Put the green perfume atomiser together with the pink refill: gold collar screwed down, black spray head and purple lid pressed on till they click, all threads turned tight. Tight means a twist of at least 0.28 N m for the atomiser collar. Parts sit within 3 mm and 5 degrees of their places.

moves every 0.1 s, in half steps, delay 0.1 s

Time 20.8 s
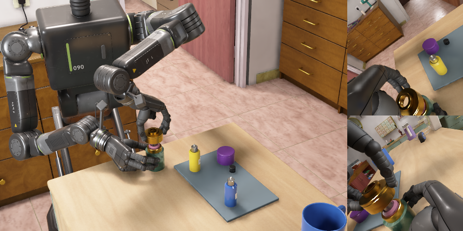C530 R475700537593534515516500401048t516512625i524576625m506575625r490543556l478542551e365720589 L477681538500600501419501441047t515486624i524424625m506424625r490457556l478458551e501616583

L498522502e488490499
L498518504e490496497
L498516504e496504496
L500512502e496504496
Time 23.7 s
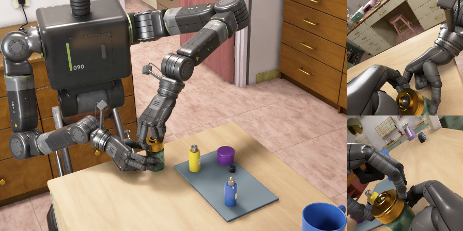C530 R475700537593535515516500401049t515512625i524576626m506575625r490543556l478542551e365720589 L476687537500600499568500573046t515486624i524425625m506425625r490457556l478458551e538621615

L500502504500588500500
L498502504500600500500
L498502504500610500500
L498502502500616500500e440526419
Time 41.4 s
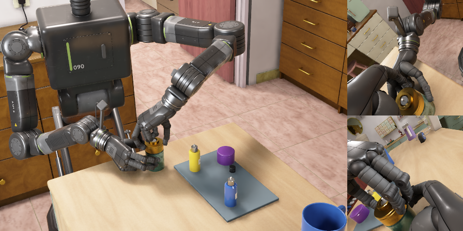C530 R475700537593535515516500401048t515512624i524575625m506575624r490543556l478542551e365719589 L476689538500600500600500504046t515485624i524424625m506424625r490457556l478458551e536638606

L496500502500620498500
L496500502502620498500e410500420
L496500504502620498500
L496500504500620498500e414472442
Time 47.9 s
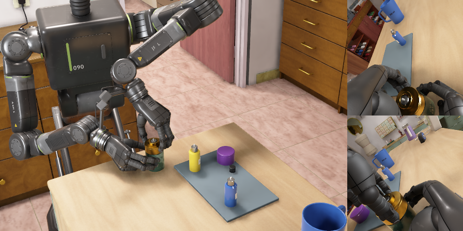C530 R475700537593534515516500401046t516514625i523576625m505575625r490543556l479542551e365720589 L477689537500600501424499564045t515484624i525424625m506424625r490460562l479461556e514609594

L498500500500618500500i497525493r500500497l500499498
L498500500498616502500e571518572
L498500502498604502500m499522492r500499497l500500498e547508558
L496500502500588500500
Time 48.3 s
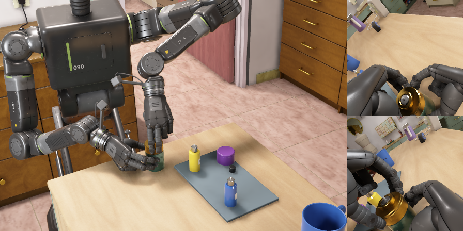C530 R475700537593535515516499401046t516514625i523575625m505575625r490543556l479542551e365719589 L476689537500600501493499600045t515484624i525424625m507424625r490460559l479460554e530611608

L496500502500576500500t505454483r500499498l500499498
L496500500500570500500
Rt504547483 L496500500498568500500e527550510
L496498500498568500500m499521493r499499499l500499499e530580503
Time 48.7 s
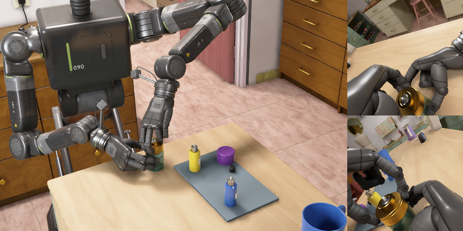C530 R475700537593535515516499401046t516514625i523575625m506575625r490543556l479542551e365720589 L476689537500600501544499590045t514485624i525424625m506425625r490459557l479459552e535613614

L498500502500568500500e528596497
L498500504500576500500
L496500504500584500500
L496500502500592500500t506455484i497524494r500499499
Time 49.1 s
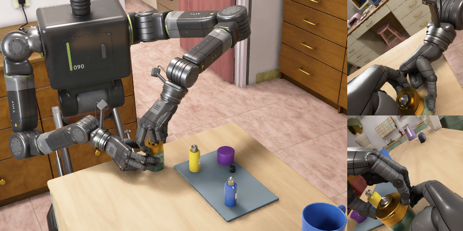C530 R475700537593535515516499401046t515514625i523575625m506575625r490543556l479542551e365719589 L476689537500600500581500559045t514484624i524424625m506425625r490458556l478458551e539629614

L496500502500602498500
L496500504500612498500e449530426
L496502504500620498500
L498502504500616500500e426510420
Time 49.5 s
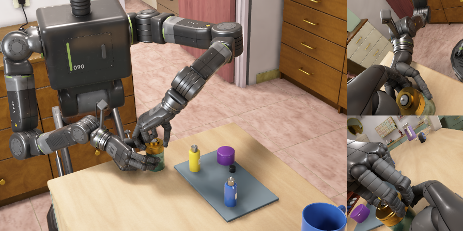C530 R475700537593535515516499401046t515514625i523575625m506575625r490543556l479542551e365720589 L476689537500600500600500491045t517485625i524424625m505425625r490457556l478458551e533638603

L498502504500596498500
L501502506500574498500t499455484m501518494
L503502506500542498500
Rt502549483i499477494m500479494 Lt492455484m501516494
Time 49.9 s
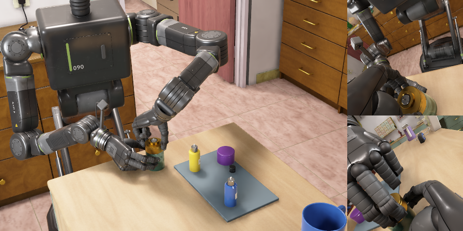C530 R475700537593534514515499401046t516512625i523573625m505573624r490543556l479542551e366720590 L475690538498600499577501437044t525484624i522424625m505428625r490457556l478458551e521640590

hold
Lt489456484
Lt488456484
Rt500543487i498483495m500484495 L502502504500500496500t495477496i500513498m501508498
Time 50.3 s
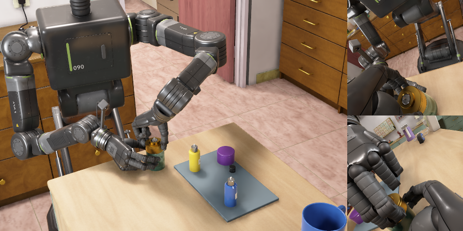C530 R476700537593535513514499401046t516511625i524573625m506572624r490543556l479542551e366720590 L475690538498600500576501435044t525484624i522424625m505428625r490457556l478458551e520640589

Rt498535491i499487497m500488497 L502502504500490496500t501500500i500501500m500501500
Rt497529494i499490498m500491499 L502502504500482496500t500501500i500499500m500499500
Rt498525495i499491498m500493499 L504502504500476498500t499501500i500498500m500498500
Rt498522496i499491498 L502500502500474498500t500501500i500498500m500498500e518494516
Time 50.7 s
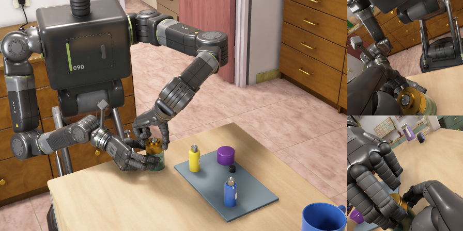C530 R475700537593534514515500401047t515512624i524574625m506574625r490543556l479542551e366720590 L475690538499600500581501442048t525488624i522422626m504426625r490457556l478458551e521640590

Rt499519497i499491498m500492498 L502500502500478498500t501501500i500497500m500498500
Rt499517498 L500484502500478498500t496506500i501492500m501491500r500501504l500502503
Rt499516498i499491498m500492498 L500462502500472498500t493506500i501491500m502487500l500501503
Ri499492499 L514436497498466498500t492504500i501494500r500502507l501502506
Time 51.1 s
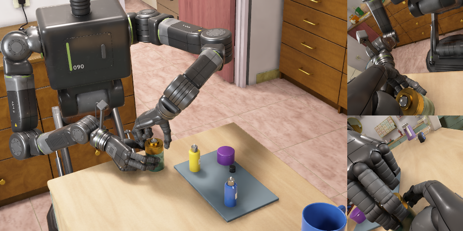C530 R475700537593535515516500401048t514512624i524575625m506575625r490543556l479542551e365719589 L476688538500600501590500456059t523491625i522416626m505419625r490458558l478459552e525639593

Rt500516499i499493499m500493499 L535424493498464498500t494501500i501499500m501497500l500500503
Rt500515499 L567434486500464500500r500500503l500500503e525468532
L593462482500464500500t498499500r500500502l500500502e525480530
L608488478500464500500i500501500r500500502e522494526
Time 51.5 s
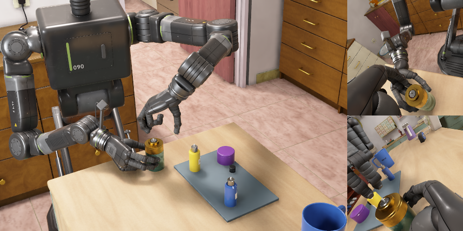C530 R475700537593535515516500401048t514512625i524575625m506575626r490543556l479542551e365719589 L485676536500600500598500479065t516494625i524413626m506413625r490459563l478460557e530633599

L612498478500464500500
L612500478500464500500r500500502l501500501
L612500478500464498500
L610504478500466498500
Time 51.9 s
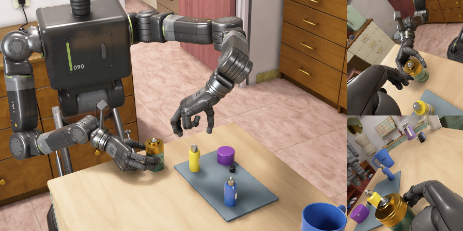C530 R475700537593535515516500401048t514512625i524575625m506575626r490543556l479542551e365719589 L508675531499600500600501505064t516493625i524414626m506413625r490459566l478460559e534633604

L608512478500464498500l500501501e495502494
L589534482500464498500
L563558486500464498500
L533576493500466498500
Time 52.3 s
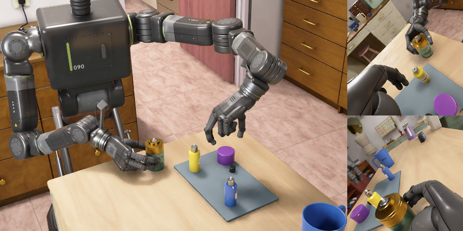C530 R475700537593535515516500401048t514512625i524575625m506575626r490543556l479542551e365719589 L528680527500600500596500529064t515493624i524414626m506413625r490459566l478461560e534635604

L512566497498466498500
Rt501514498 L498544502498472500500
L496518502
L496504502500496500500
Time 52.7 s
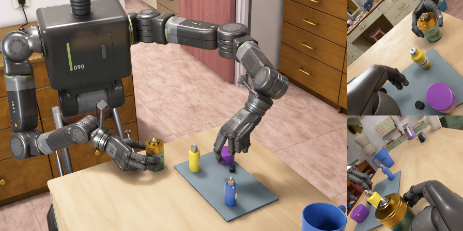C530 R475700537593535515516500401048t515512624i524575625m506575626r490543556l479542551e365719589 L532692526500600500587500549064t515493624i524414626m506413625r490459566l478461560e538641609

hold
hold
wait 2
L496494500
hold
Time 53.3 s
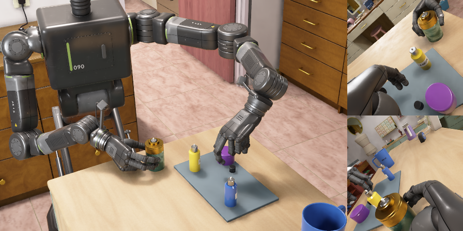C530 R475700537593535515516500401048t515512624i524575625m507575626r490543556l479542551e365719589 L532693526500600500587500549064t515493624i524414626m506413625r490459566l478461560e538642610

hold
L498498500
hold
hold
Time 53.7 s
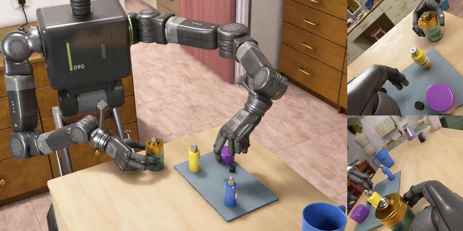C530 R475700537593535515516500401048t515512624i524575625m507575626r490543556l479542551e365719589 L531693526500600500587500549064t515493624i524414626m506413625r490459566l478461560e538641609

L496516502t500498500i500502500m500503500
L496536502t500492500i500508500m500508500
L496548504t500488500i500511500m500512500
L498540502t499489500i500511500m500512500e498514500
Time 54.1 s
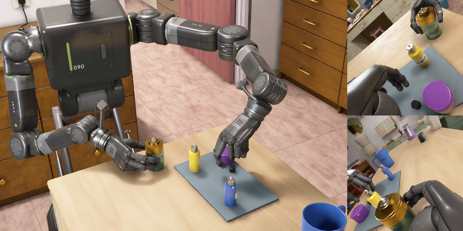C530 R475700537593535515516500401048t515512624i524575625m507575626r490543556l479542551e365719589 L531697526500600500587500549054t516488625i524419626m506419626r490459566l478461560e538643609

L496526502t499490500i500512500m500512500
Rt502514499 L498510500t500490500i500513500m500513500
L496502500t500490500i500513500m500513500
Lt500489500i500507500m500506500
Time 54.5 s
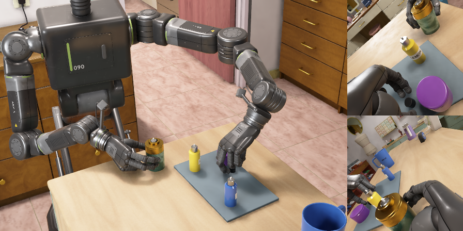C530 R475700537593535515516500401048t515512624i524575625m507575626r490543556l479542551e365720589 L531703526500600500587500549025t515475625i524435626m506435626r490459566l478461560e538645609

Lt500490500i500506500m500505500
Lt500497499i500504499m500503499r500500499l501500499
Lt501494497i499507498m500507497r500500497l501500498
Lt501490496i499507498m500507497l501500497
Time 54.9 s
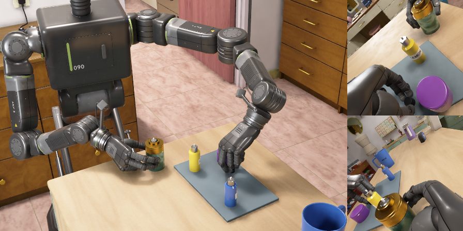C530 R475700537593535515516500401048t515512624i524575625m507575626r490543556l479542551e365720589 L531703526500600500587500549012t515468625i524441626m506441626r490459566l479461559e538646609

Li499505498r500500497
L498484502500496500500t501489497i499505498r500500497l501500497
L498462502500488500500r500500497
L498432502498480498500r500500497l500500498
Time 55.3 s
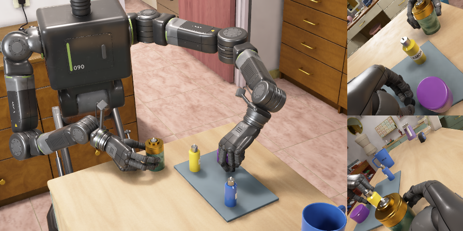C530 R475700537593535515516500401048t515512624i524575625m507575626r490543556l479542551e365720589 L531701526500600500586500550010t515467624i524443625m507442625r490460562l479461556e538645609

L494406503498478498500r500500497l500500498
L480396504500478500500e510446525
L457400510500478502500r500499497l500499498
L429422515500478500500
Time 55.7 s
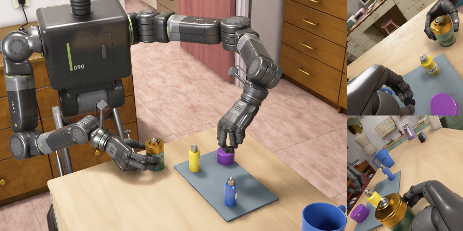C530 R475700537593535515516500401048t515512624i524575625m507575626r490543556l479542551e365719589 L529684526500600500578500563010t515467624i524443625m507442625r490460559l479461553e541638615

L405454521500478500500
L390478524500478500500
L386490524500478500500r499499499l500499499e504474518
L384494525500478500500e497466506
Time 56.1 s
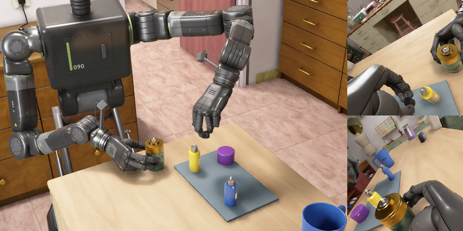C530 R475700537593535515516500401048t515512624i524575625m507575626r490543556l479542551e365719589 L511676530501600500567500574010t515467624i524443625m507442625r490459557l479460552e544631622

L382494525500478502500e492462499
L384496527500478502500r500498499l500499500
L386496526500478502500
L405502521500478502500
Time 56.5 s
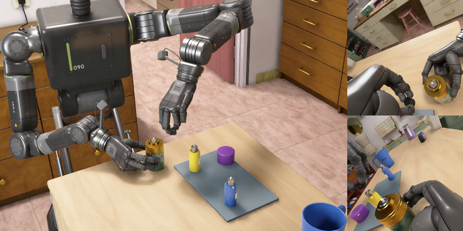C530 R475700537593535515516500401048t515512624i524575625m507575626r490543556l479542551e365720589 L488675535501600500555500583010t515467624i524443625m507442625r490457556l478458551e542623622

L435516514500478502500
L465522507502482500500
L484512503500490500500
hold
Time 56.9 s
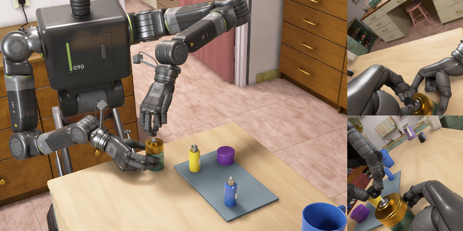C530 R475700537593535515516500401048t515512624i524575625m507575626r490543556l479542551e365720589 L476678538500600500544500590010t515467624i524443625m507442625r490457556l478458551e539619618

hold
L502502502500500502500t502487496i499506498m499506498
L504506502t503480493i498510497m499510496r500501500
L502510502t503478492i498511496m499511495
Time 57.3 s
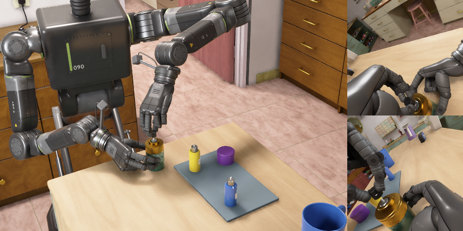C530 R475700537593535515516500401048t515512624i524575625m507575626r490543556l479542551e365719589 L477679538499600500544501590009t515467624i524443625m506443625r490457556l478458551e539620618

L498510502
L496510502t502480493r500499500
L498510502500498500500t501482494m500509496
L498512502500484500500t501483494i498509497e493492495
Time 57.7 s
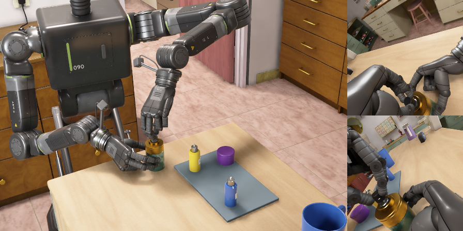C530 R475700537593535515516500401048t515512624i524575625m507575626r490543556l479542551e365719589 L477681538499600500543501590008t516467624i524443625m506443625r490457556l478458551e539621618

Rm499493498 L498518502502470500500t501484495m500508497
L498518500502462500500t501485496i498508498m499507497
L500514502502456500500t501486496i498507498
L500516504502434500500t502487496i498506498m499506498e487510469
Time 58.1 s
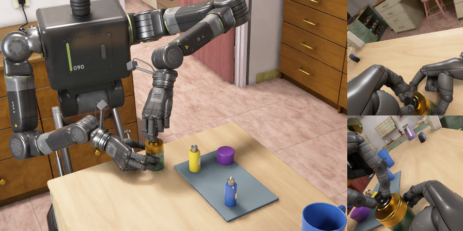C530 R475700537593535515516500401048t515512624i524575625m506575625r490543556l479542551e365720589 L476682538498600500525501597009t514468624i524444625m506443625r490457556l478458551e538619616

L500514502502412498500t503489496i499504498m500505498e476504454
L502514502500428498500t504490497e472500456
L500512502500464498500t505488497
Lt506482495i498506498m500508497
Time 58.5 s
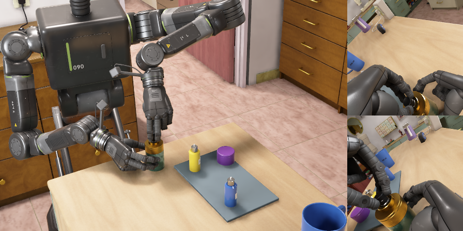C530 R475700537593534515516500401048t515512624i524575625m506575625r490543556l479542551e365719589 L476683538499600498479501598009t513468624i524445625m506443625r490457556l478458551e534618610

L502512504t506478493i498508497m500510496
L502512502502498500500
L502510502t506483494i498507497m499509496
L500502502t506485496i498506498m499508497
